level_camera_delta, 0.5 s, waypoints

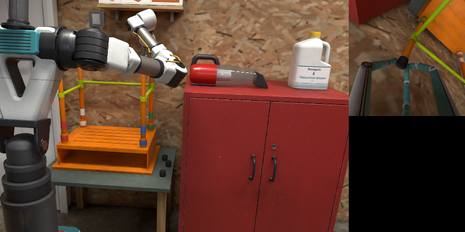R -140 173 1656, -3 77 64, -100 2 -6, 16, tips 0 -36 200, 2 1 197, -4 1 197. Base. Camera 1154, 1 28 96, 100 -3 0

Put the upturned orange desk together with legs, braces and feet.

R501493499500500501487t500519496i494497498m508497496 B500500500
